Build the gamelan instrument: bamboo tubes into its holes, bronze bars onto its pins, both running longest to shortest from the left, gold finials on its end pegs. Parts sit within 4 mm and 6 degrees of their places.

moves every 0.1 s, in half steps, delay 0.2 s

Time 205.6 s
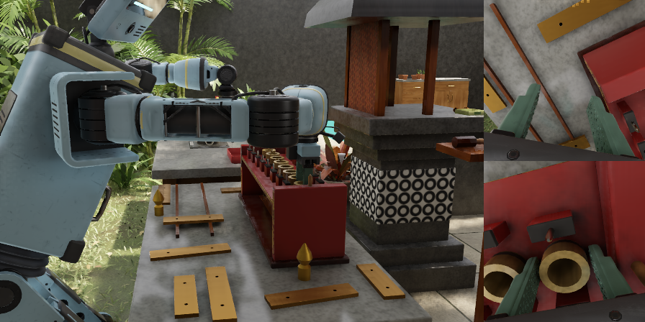C513 R539585540499600500514501401053e514530466 L486571670500600500586500448053e410515666

R503438498500502500500e499468498
R505416497500506500500e498456501
R509412489498512501500
R518424480498520501500
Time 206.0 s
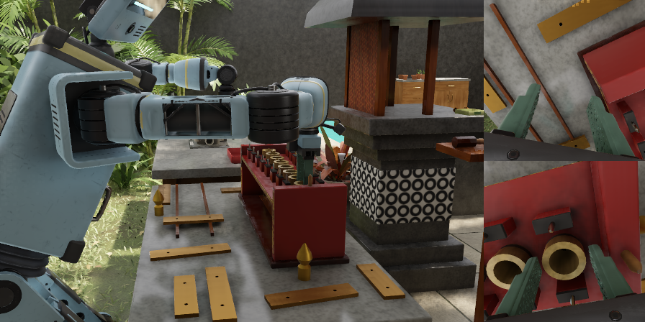C513 R540578540499600501514501401053e513526466 L487571670500600500586500448053e410515666

R525452473500530500500
R532476468500534500513
R532492466500536500500
R532498466499538498500
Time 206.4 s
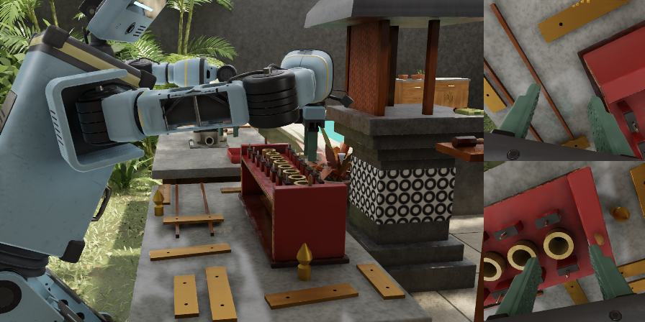C513 R543562536499600501498501400053e513520465 L486571670500600500586500448053e410515666

R533500467499538498500
R535500466500538500500
R532502466500538500500e498494489
R532502466500538500500
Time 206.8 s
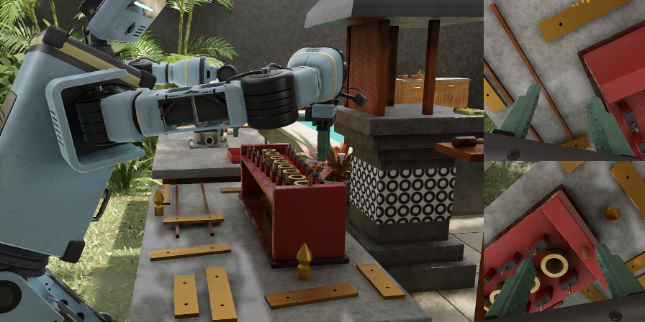C513 R549560529500600500474500403066e512520462 L486571670500600500586500448053e410515666

R532500466500536500500
R532502466498536501500
R533504467500538500500
R533510467499538498500
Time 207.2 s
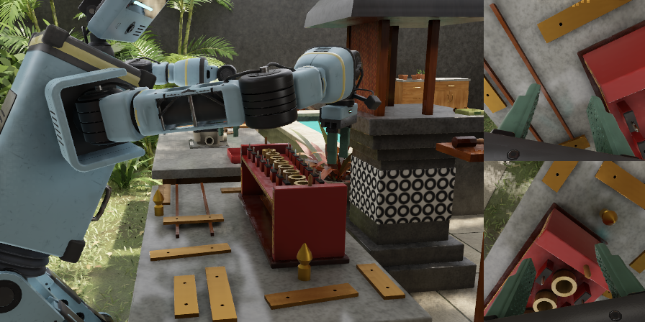C513 R557561520500600501444501417066e511519459 L486571670500600500586500448053e410515666

R532524466499536498500
R532544466500536500500
R532568466500536500500
R531586467500536500500e500528493
